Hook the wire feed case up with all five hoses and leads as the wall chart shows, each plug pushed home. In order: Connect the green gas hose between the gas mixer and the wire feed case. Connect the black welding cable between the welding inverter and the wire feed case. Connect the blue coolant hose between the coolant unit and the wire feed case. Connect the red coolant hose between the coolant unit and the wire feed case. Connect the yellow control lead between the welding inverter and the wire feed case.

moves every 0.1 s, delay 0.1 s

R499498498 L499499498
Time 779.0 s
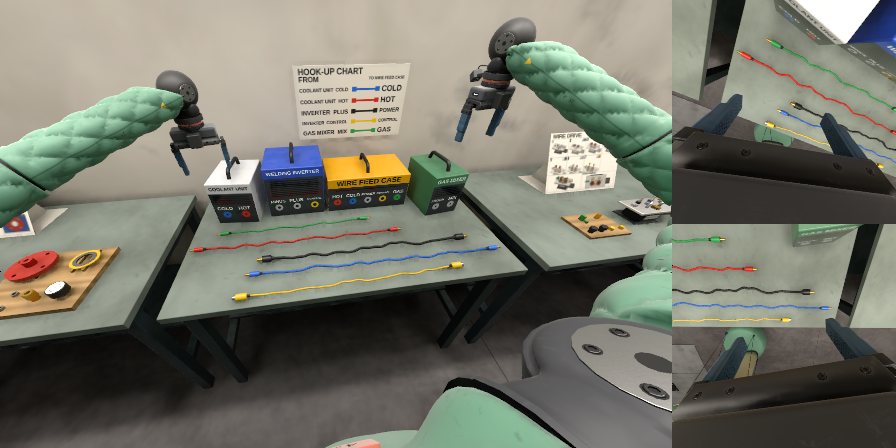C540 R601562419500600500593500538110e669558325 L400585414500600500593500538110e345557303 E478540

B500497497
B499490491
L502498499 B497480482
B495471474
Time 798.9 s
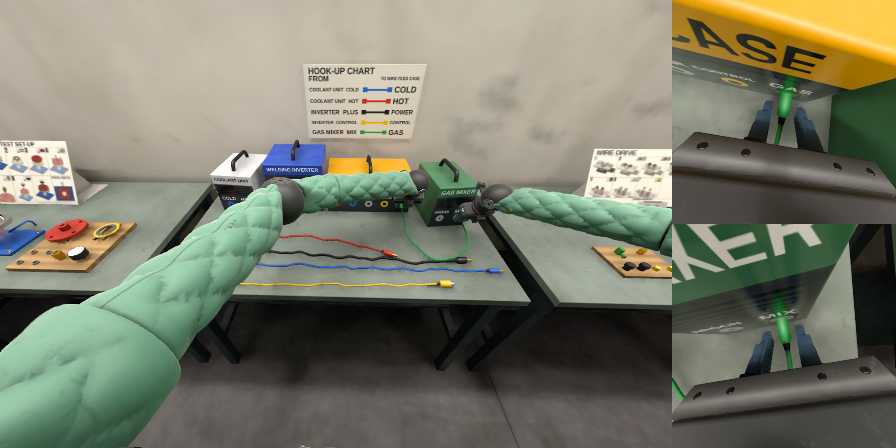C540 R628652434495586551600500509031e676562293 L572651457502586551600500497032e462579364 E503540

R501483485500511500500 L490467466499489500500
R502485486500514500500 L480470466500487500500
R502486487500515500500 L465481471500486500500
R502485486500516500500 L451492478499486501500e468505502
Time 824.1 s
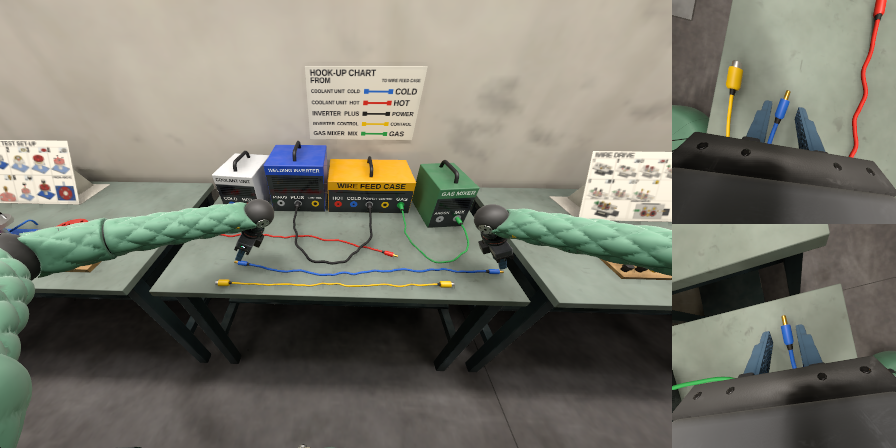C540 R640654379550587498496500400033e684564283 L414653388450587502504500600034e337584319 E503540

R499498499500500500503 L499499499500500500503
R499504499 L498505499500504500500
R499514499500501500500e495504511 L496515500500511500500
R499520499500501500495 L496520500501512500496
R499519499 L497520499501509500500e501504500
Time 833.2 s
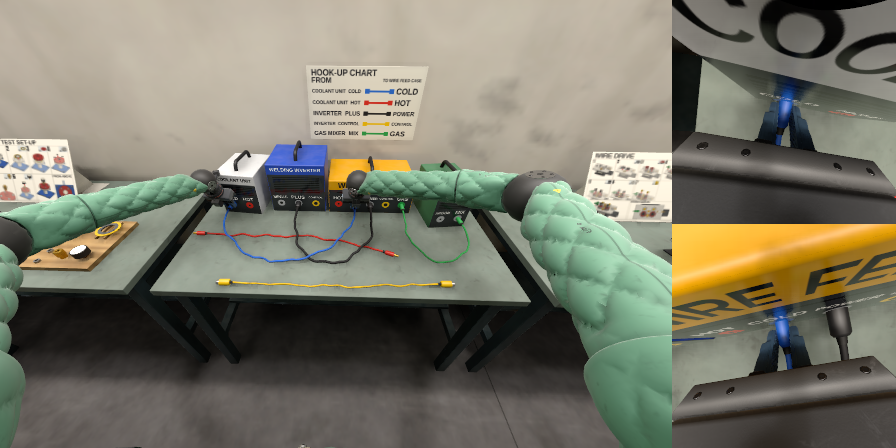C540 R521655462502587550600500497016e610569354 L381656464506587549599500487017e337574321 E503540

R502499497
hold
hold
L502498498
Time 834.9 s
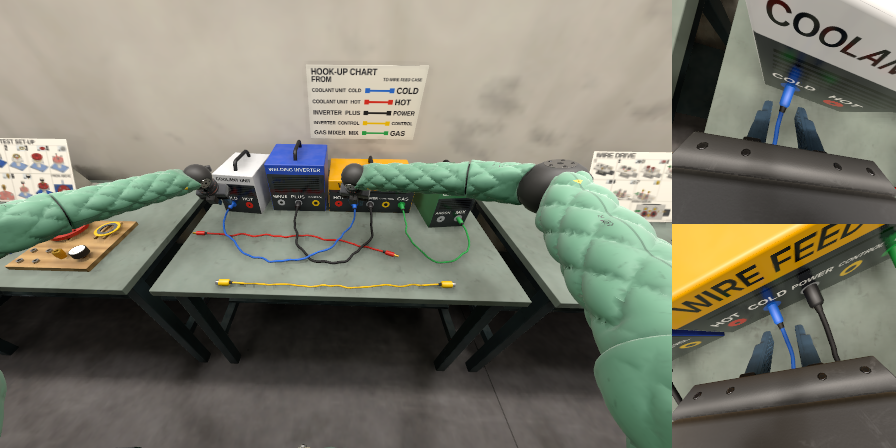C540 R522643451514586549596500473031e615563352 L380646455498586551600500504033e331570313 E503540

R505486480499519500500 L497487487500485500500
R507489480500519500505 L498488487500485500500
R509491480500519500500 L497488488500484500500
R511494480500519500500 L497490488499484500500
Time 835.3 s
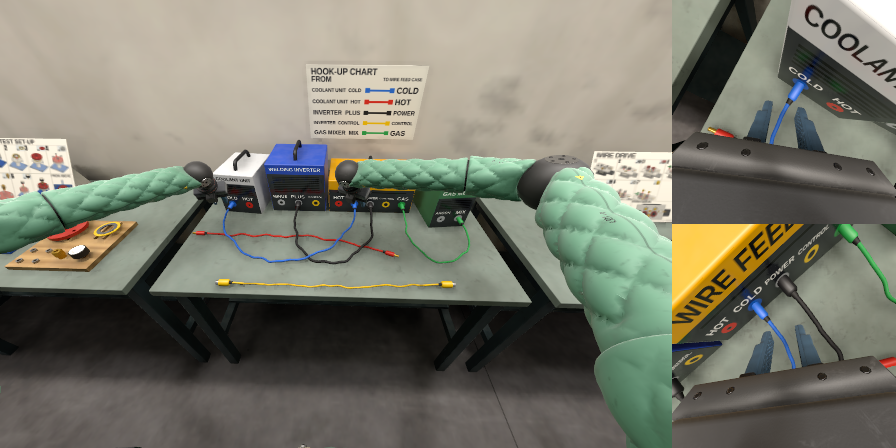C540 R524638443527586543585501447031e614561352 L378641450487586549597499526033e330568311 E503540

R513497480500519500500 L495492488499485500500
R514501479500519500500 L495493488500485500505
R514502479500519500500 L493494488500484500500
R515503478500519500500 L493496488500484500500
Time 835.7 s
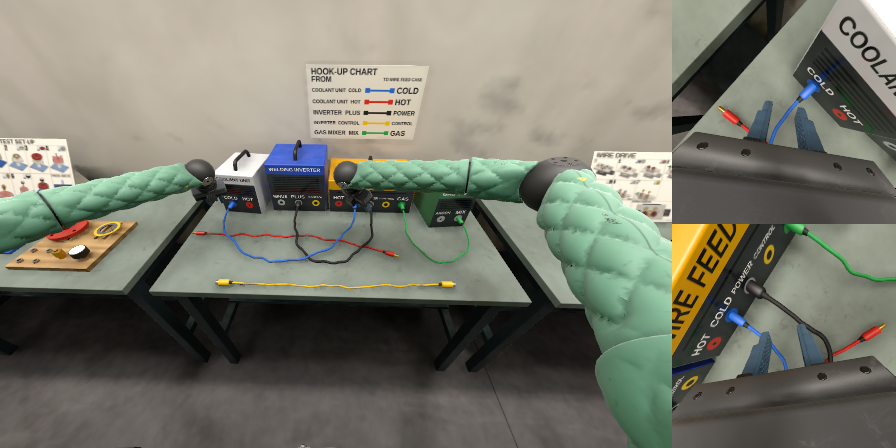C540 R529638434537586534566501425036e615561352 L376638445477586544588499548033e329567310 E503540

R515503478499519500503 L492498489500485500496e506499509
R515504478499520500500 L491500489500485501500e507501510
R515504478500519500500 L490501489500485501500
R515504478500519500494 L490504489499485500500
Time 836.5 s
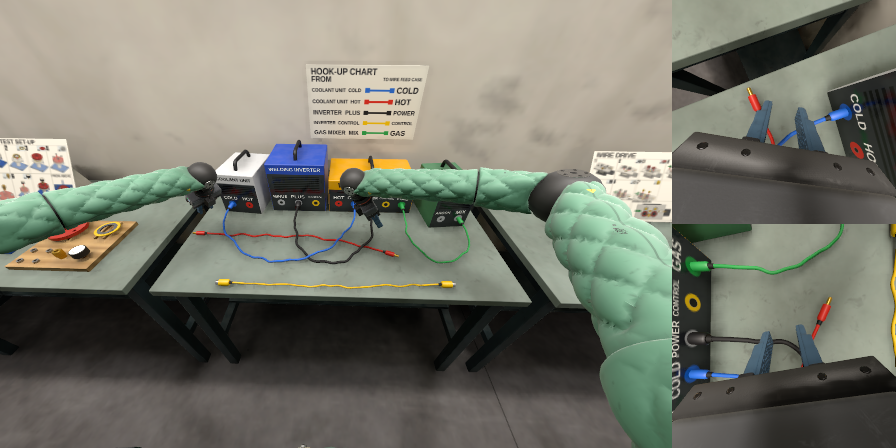C540 R541642416549587508515500401033e621566348 L366642437459587529557500582034e329568310 E503540

R513505478500519500500e498487502 L491508489500484500500
R513506480500519500500e499489501 L492508489500485500500
R512508481500519501500e500499500 L493508490500485501500
R510510481499519501500e501510499 L493508490500485501500
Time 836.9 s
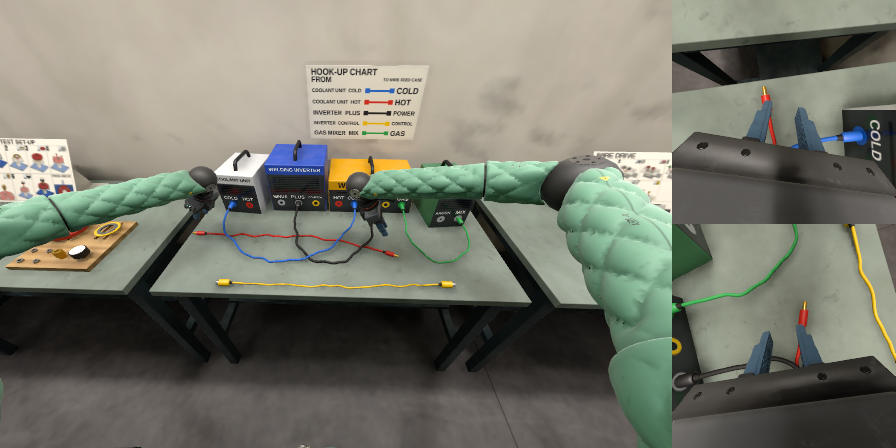C540 R547645408550587494487501401033e623559348 L362646433454587519537499593034e330570311 E503540

R509512481499519500500e502516498 L494509489500485500500
R508512482500519500500 L495510489499485500500
R507512484500518500500 L496509489499485500500
R505512487500515500500 L497508491500487500500
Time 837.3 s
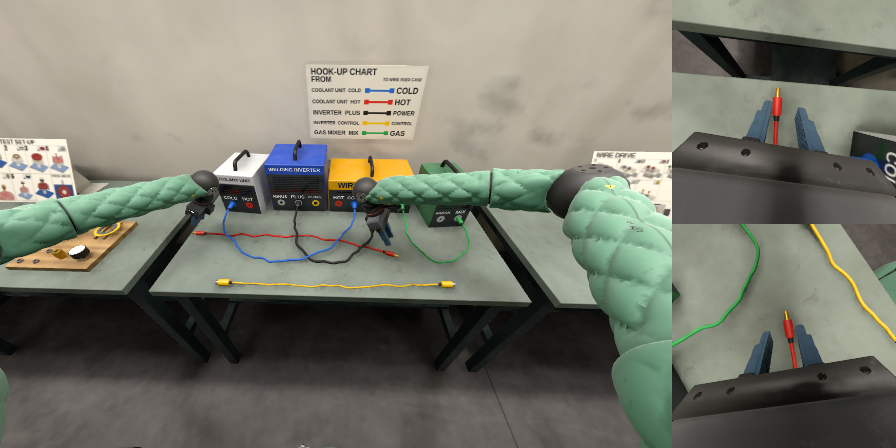C540 R550650400546587480459501409033e627562346 L359651428451587507515500599034e331572313 E503540

R503508491500509500500 L498504494
L500500498500498500500
hold
hold
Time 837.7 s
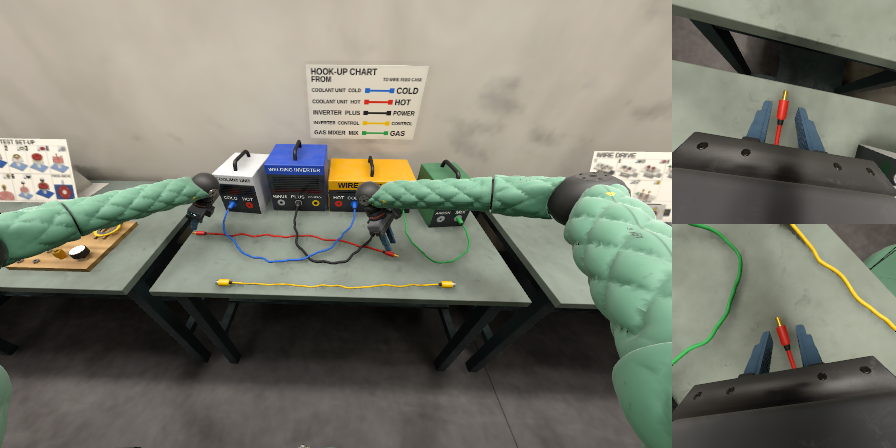C540 R551653397543587475449500414033e629566344 L358653427451587502505500600034e332574313 E503540

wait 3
R501499499
hold
hold
R502509502500495500503 L500508499501499500503
R503519504500490501500 L499518500501498501500
R502521503500492501500 L499521500500498501500
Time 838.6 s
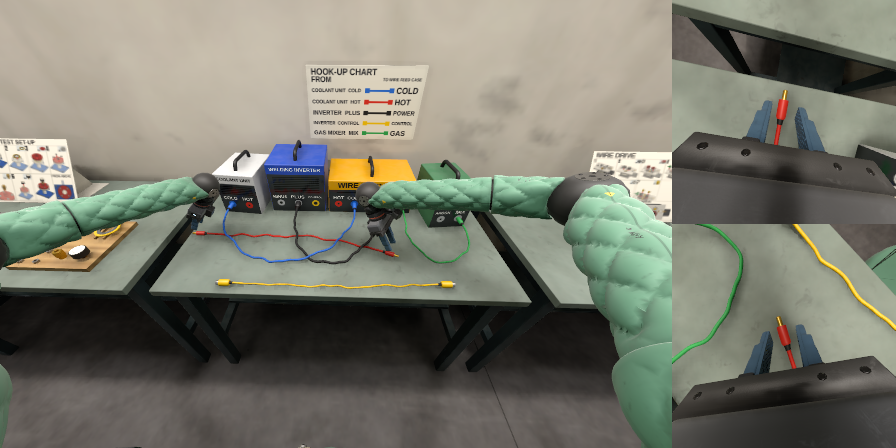C540 R551655398544587476452500412033e628567345 L358654427451587503505500600034e332574314 E503540

R501518501500496500495 L500518500500499500495
R501515499 L500515499
R501513499500499500500 L500513499
R501507499 L501506499
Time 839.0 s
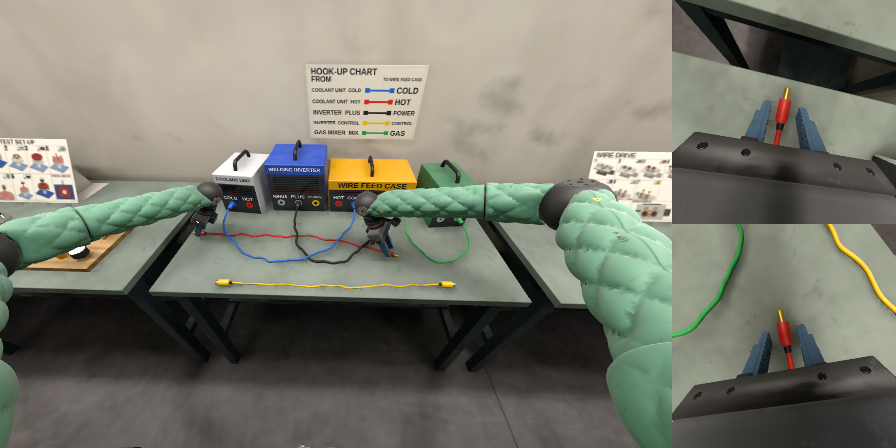C540 R551663399546587479459500409035e626570345 L358663427450587502503500600032e334578315 E503540

R501502499
hold
R501499499500500500468 L501498499500500500468
hold
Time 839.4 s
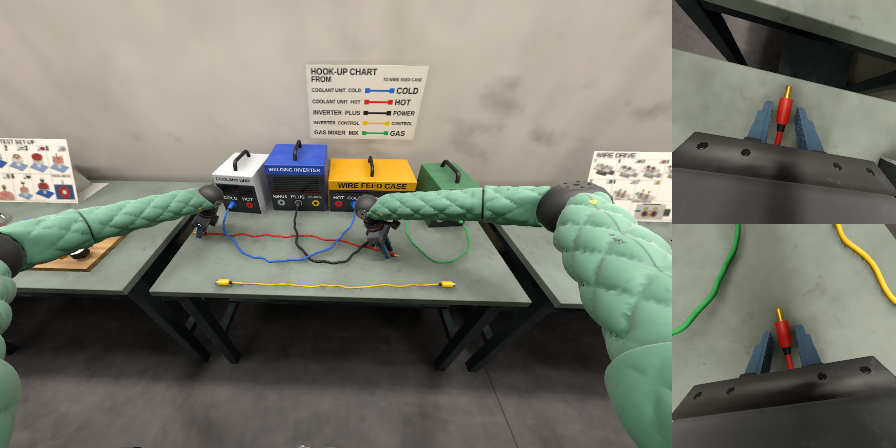C540 R552666399546587479460500409031e626572345 L358666427450587502503500600032e335579315 E503540

hold
hold
hold
hold
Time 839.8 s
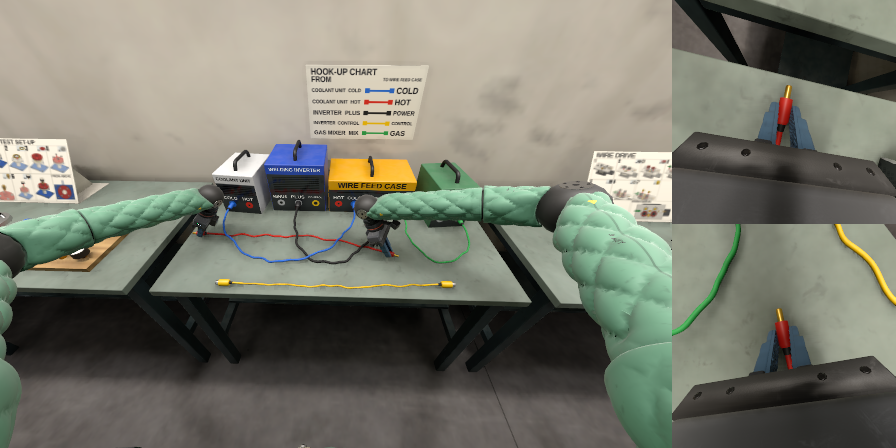C540 R552666399546587479460499409016e626572345 L358666427450587502503500600017e335579315 E503540

R499487500 L502489499
R497476502500499500500 L504479499
R495469505501492500500 L506473500500505500500
R495469506500485500500 L507474501500511500500
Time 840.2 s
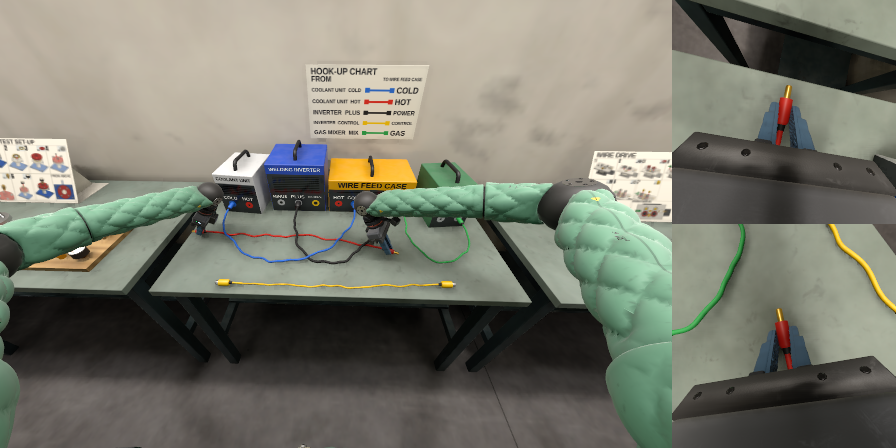C540 R551661399546587480460500408016e626569345 L358662427450587502503500600017e334577315 E503540

R494467509500482500500 L507473502500515500500
R494468510500482500500 L506474502500516500500
R493470512500482500500 L507474502500516500500
R493473514501481500500 L508474503500516500500
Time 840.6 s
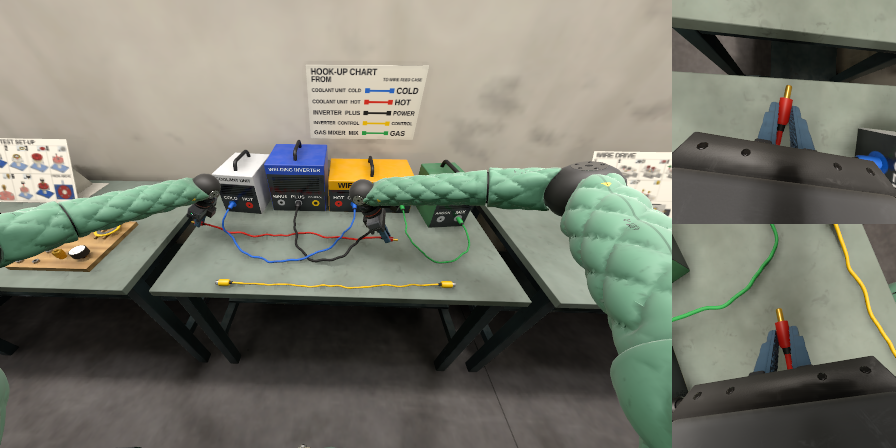C540 R548648403550586491483500401016e625560347 L361651428451587511523500597017e331573312 E503540

R493478517501481501500 L508474504500516500500
R492481520500481501500 L509476504500516500500
R491486523500482500500e484491508 L509479507500516500500
R491490527501482500500e482492509 L509484511500516500500
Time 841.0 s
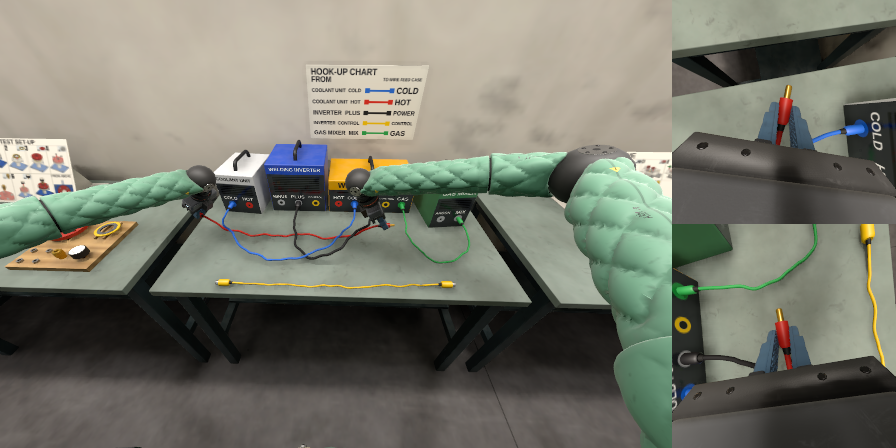C540 R545639411550586506512500401016e623553348 L364641430455586523545500589017e328569308 E503540

R491494530501481501500 L512489515500516500500
R490497531500481501500 L514493517501516500500
R490499530500482500500 L515496517501516500500
R488498529501482500500 L515497517500516499500
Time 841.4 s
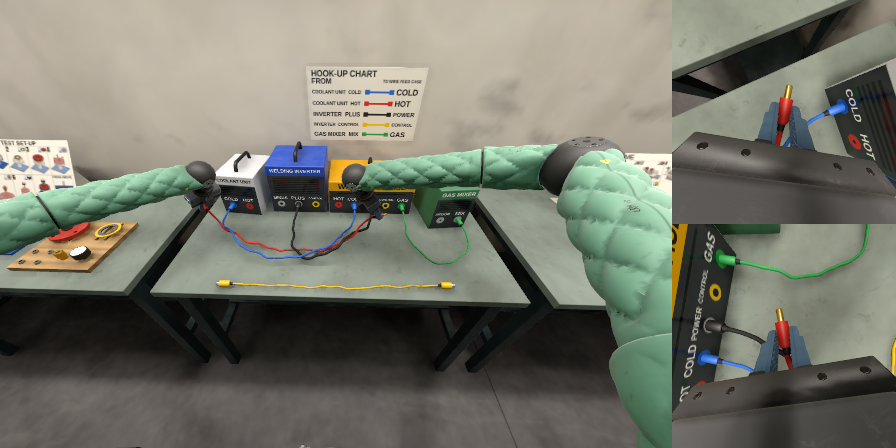C540 R540638424546586519539500408016e618550351 L369639437462586533565500576017e328568309 E503540

R484499527501481501500 L518499515500516500500
R482500523501482501500 L521501511500516500500
R480501520501482500500 L524502507500516500500
R477501519501481500500 L526503504500516500500
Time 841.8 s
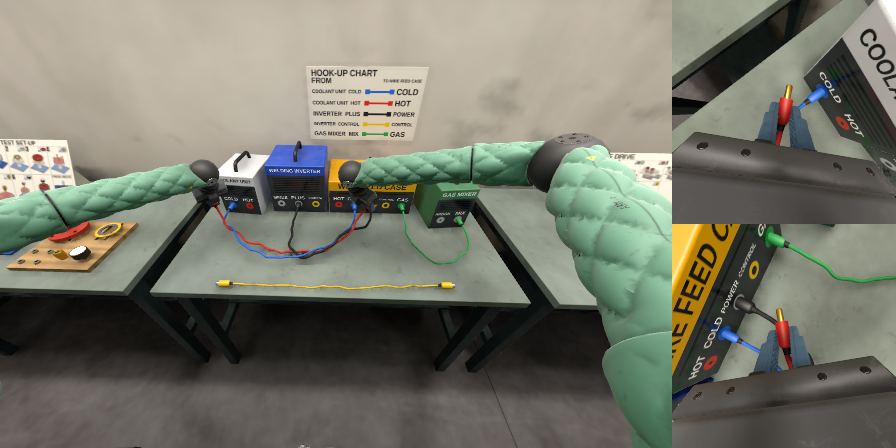C540 R534639436540586531562500422016e613550352 L376639443471586541581500558017e330568311 E503540

R475502516501482501500 L526504502501516500500
R472503513500482501500 L527505501500516500500
R470504510500482500500 L526504501500516500500
R469504509501482500500 L526505501500516499500
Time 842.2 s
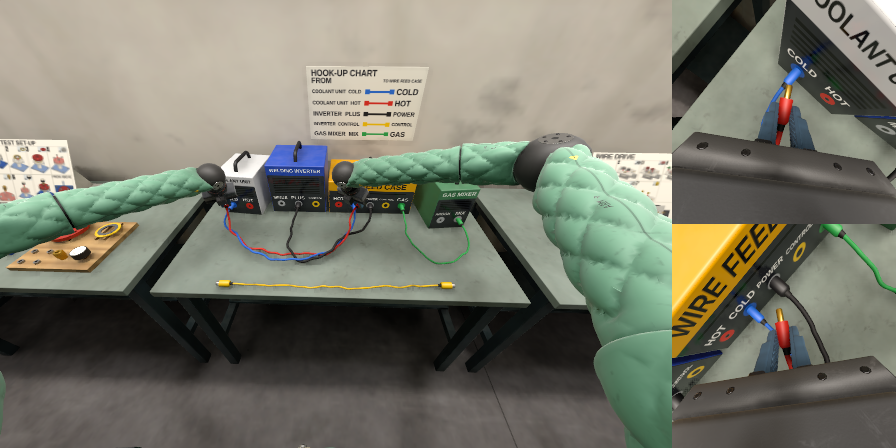C540 R522640444529586541581500442016e607551355 L387642445481586547593500537017e331569313 E503540

R469505508501482501500 L523507500500516499500
R469507508500481501500 L520509501500516500500
R475511507500481500500 L515513501500516500500e508505511
R482516505500482500500 L510517502500516500500
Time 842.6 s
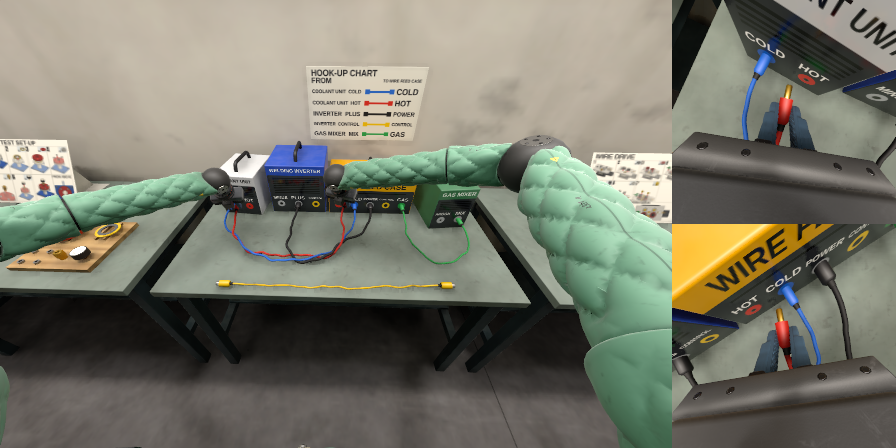C540 R509643448517586548594500467016e601553357 L397645446493586550599500513016e333571314 E503540

R490522505500482501500e493519502 L506518503500516500500
R496523506501484501500e493517502 L504517504500514500500
R500520508501489500500 L503514506500509500500
R500512509 L503508508
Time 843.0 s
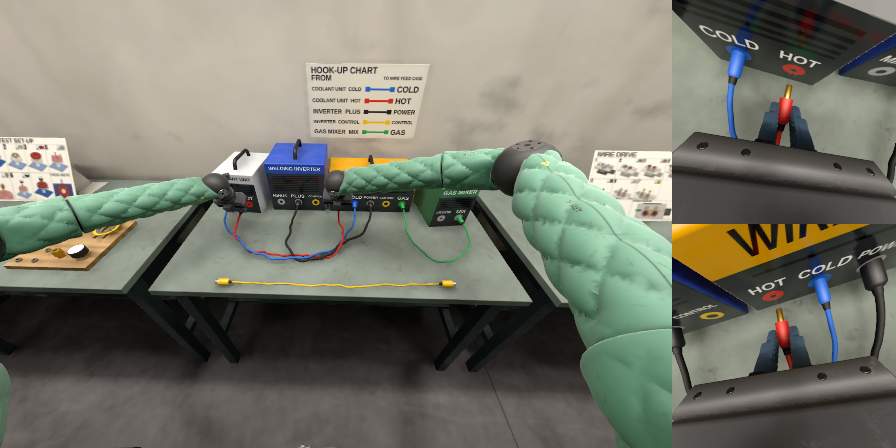C540 R503651451504586551600500492016e600556357 L400652448505586550600500490016e333571315 E503540

R501506505500499501500 L502504505
hold
hold
hold
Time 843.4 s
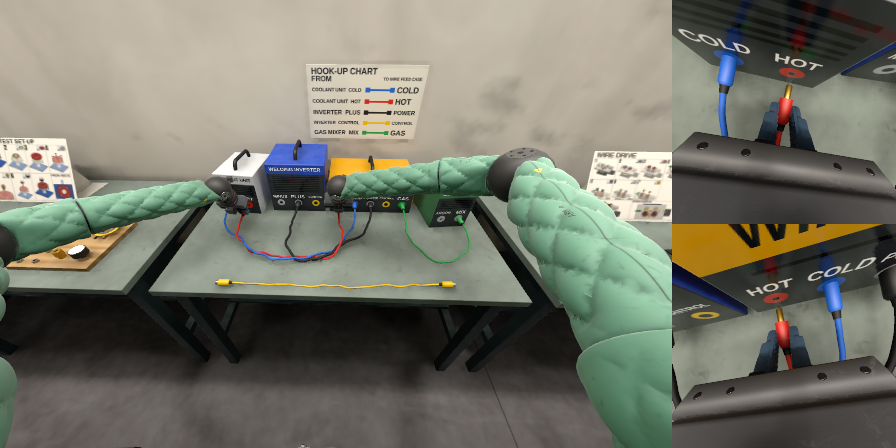C540 R503655454501586551600501497016e599559357 L400656451506586550599500487017e335573316 E503540

hold
hold
hold
hold
hold
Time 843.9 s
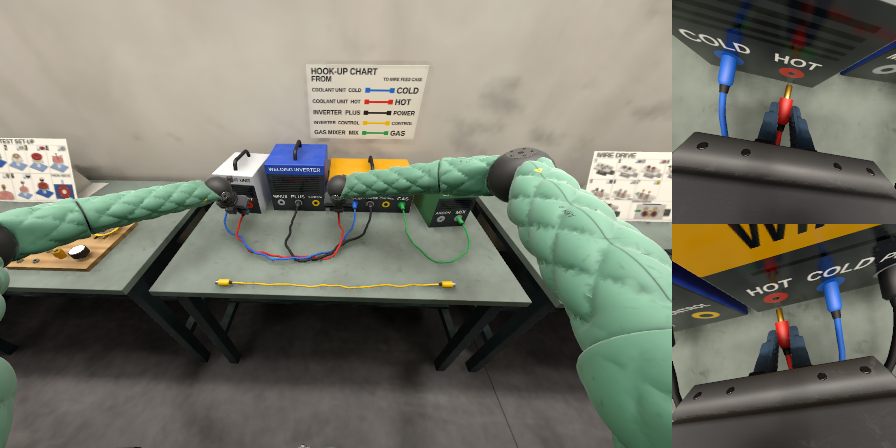C540 R503655454501586551600501497016e599559357 L400655451506586550599500487017e335573317 E503540

R501499500500500499500 L501498500496500501500
R501500502 L502498502491500501500
hold
hold
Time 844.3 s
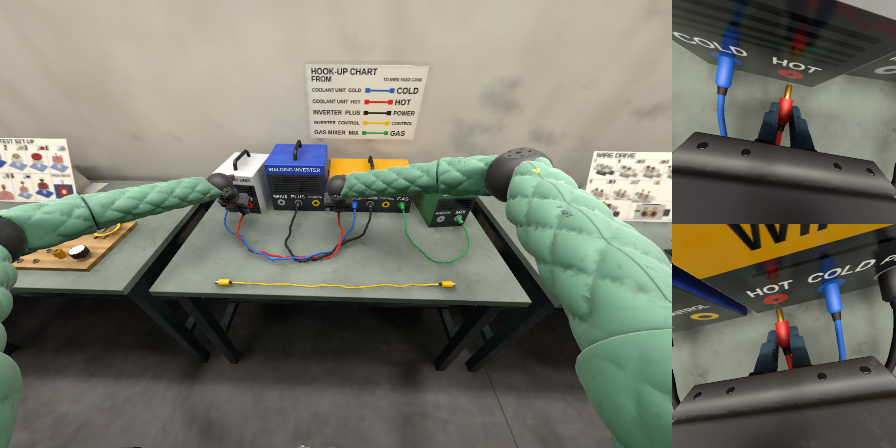C540 R503656455502586551600500497016e599559358 L400655452506590543599500487017e337572319 E503540

R500497498500500500500
R500497498
hold
hold
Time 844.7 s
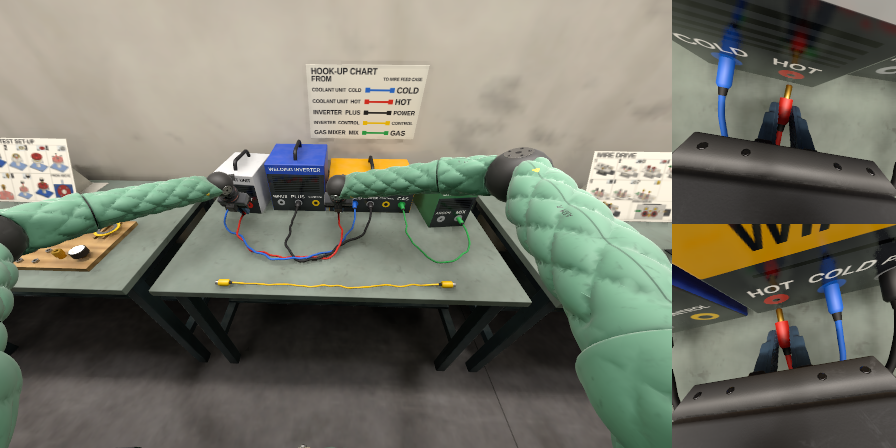C540 R503655454502586551600500497016e598559358 L400655451505590543599500488017e337572320 E503540

hold
hold
R501498500 L501498500499501500500
R501498503 L501498503
R501498507500499501500 L501498507
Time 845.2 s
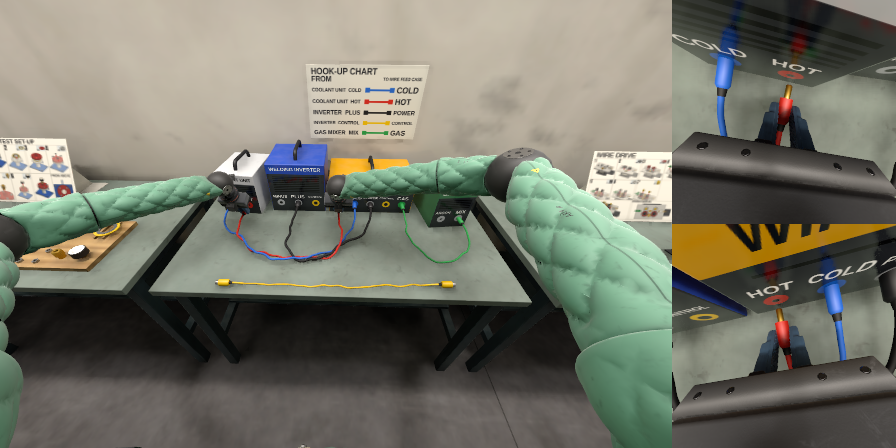C540 R503656455502586551600500497016e598559358 L400656452506590542599500487017e338572320 E503540

R500498508 L502498508
R501498508500500500500 L503498509
R501498507 L502498509
R501498507 L501497509
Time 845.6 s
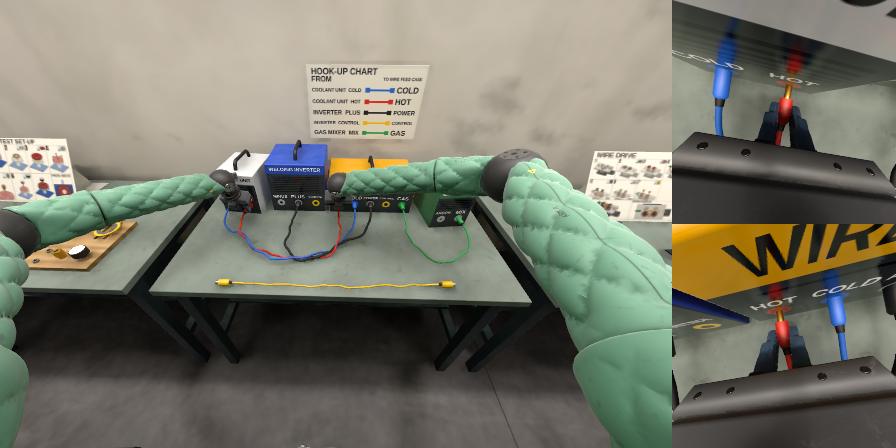C540 R503655459501586551600500498016e597560358 L401656455506591541599500487017e340572323 E503540

R501498507
R501498507
R501498506
R501498505
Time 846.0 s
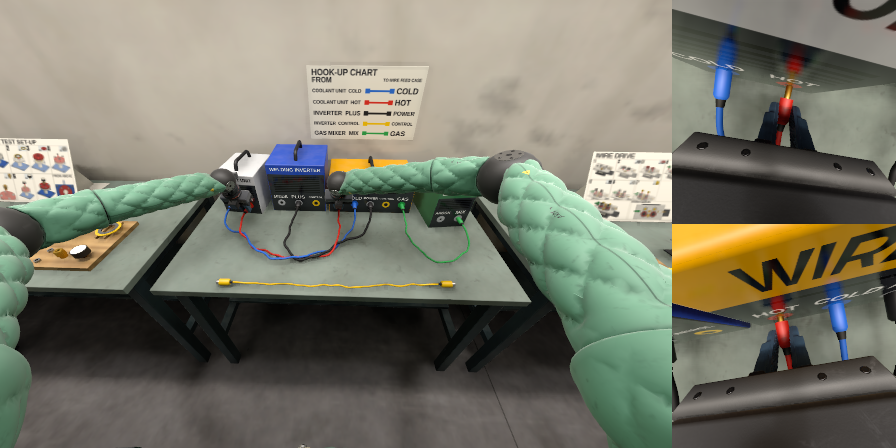C540 R503655462502587550600500497016e595561360 L401656456506592540599500486017e341573325 E503540

R501498505
R501498505 L502498508
R501498506
R501498507 L502498508503500500500
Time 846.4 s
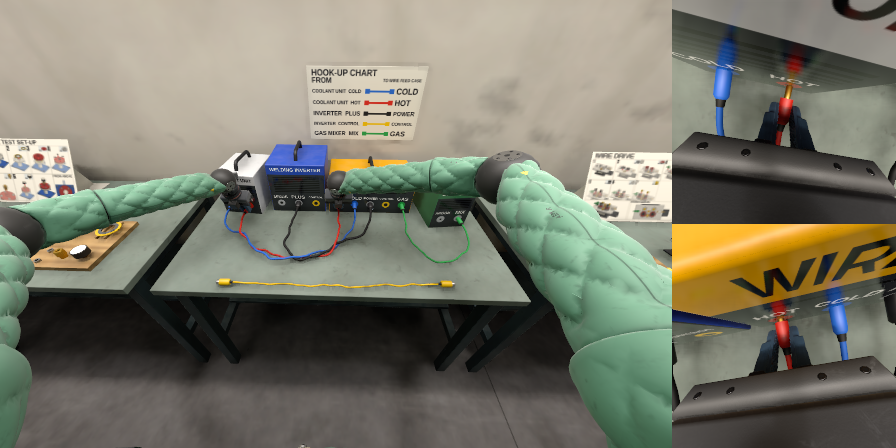C540 R503655463501587550600500497016e594561360 L401656456506592540599500487017e341573325 E503540

hold
R501498506 L502498507
hold
R501498505
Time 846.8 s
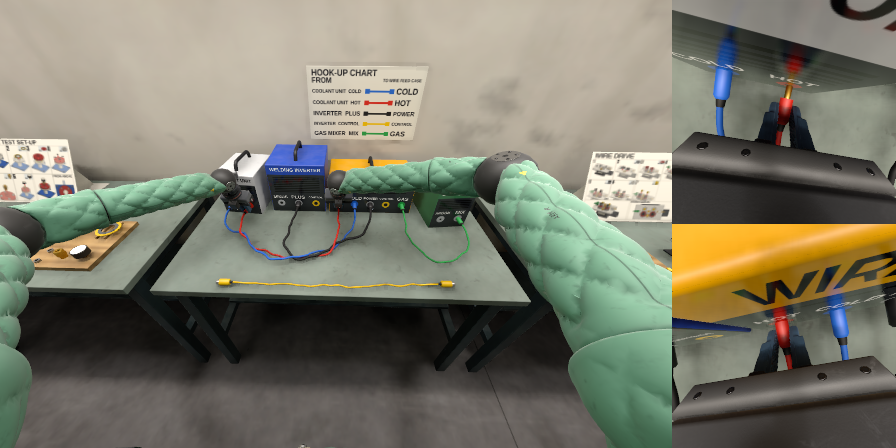C540 R503656464502587550600500497016e593561360 L400656456505592540599500486017e341573325 E503540

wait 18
R501498500501500500500
hold
R501498499
R501498498501500501500
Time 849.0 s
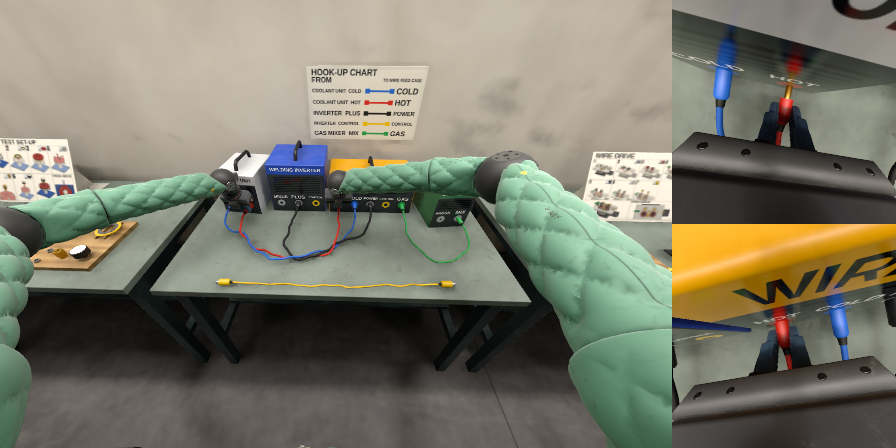C540 R503656463502587550600500497016e594561360 L401656456505592540599500486017e341573325 E503540

hold
hold
hold
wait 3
R501498498500500500515 L502497503
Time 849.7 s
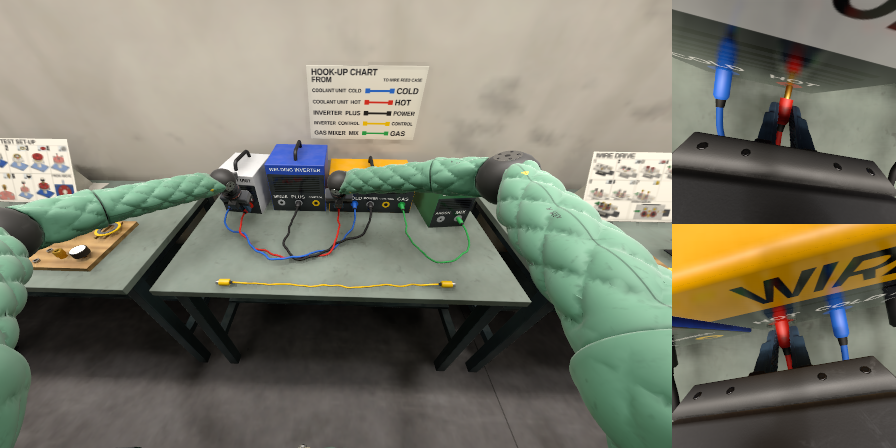C540 R503655463501586551600500497016e594561359 L401656456505592540599500486017e341572324 E503540

L502497499504499499500
L501496495
R501498498 L501496491503500500500
L500496489
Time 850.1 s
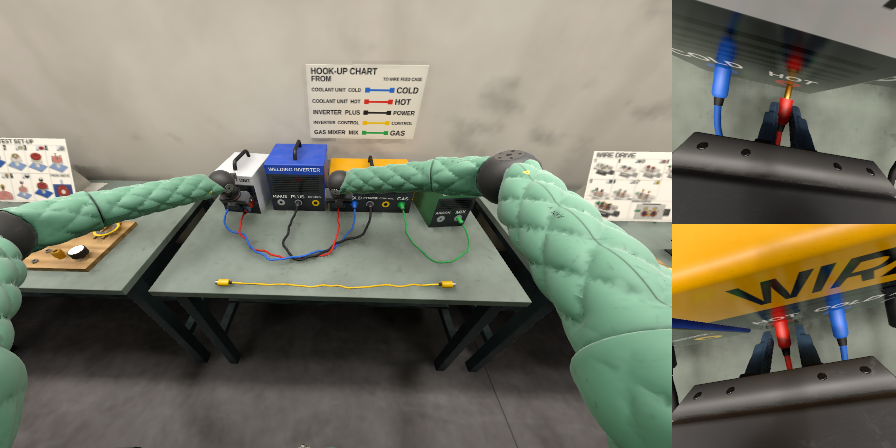C540 R503656462501586550600500498031e595561358 L401656454506590543599500487017e339572321 E503540

L500496490502500500500
L500497493
hold
hold
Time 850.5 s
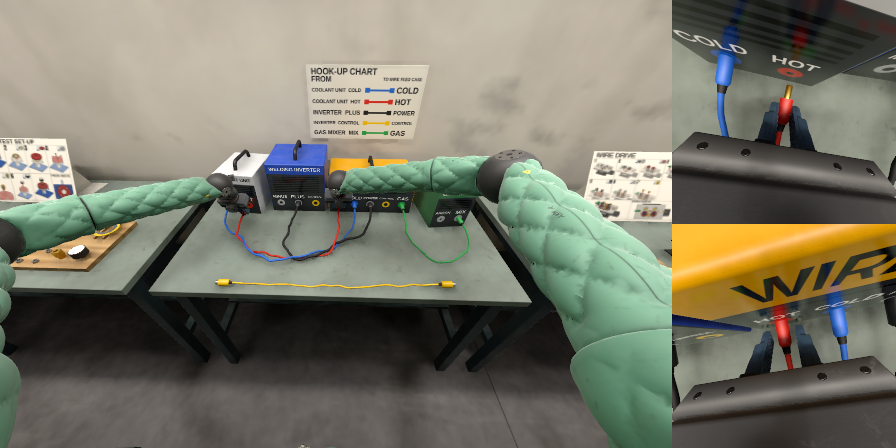C540 R503655462501586551600500497031e595560359 L400655451506589545599500488017e337572319 E503540

L501498500
hold
hold
hold
hold
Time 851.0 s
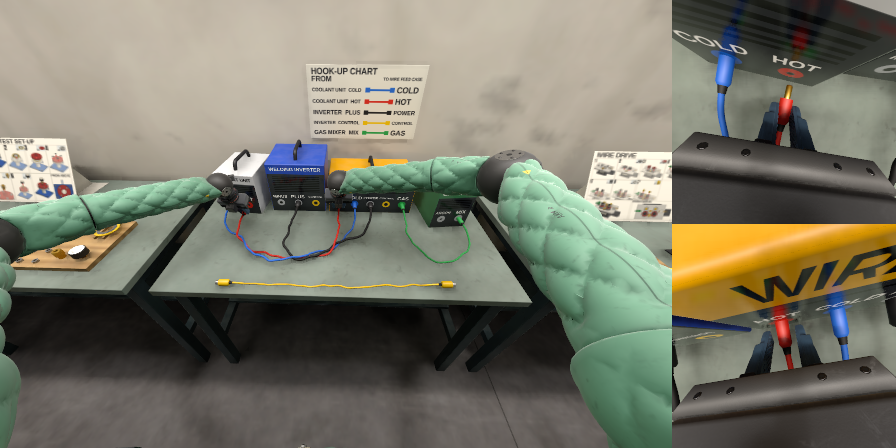C540 R503655462501586551600500497031e595560358 L400655451506589545599500488017e337572319 E503540

L501498500
L501498504498501500500
L501498509497501500500
L503497512
L503498512
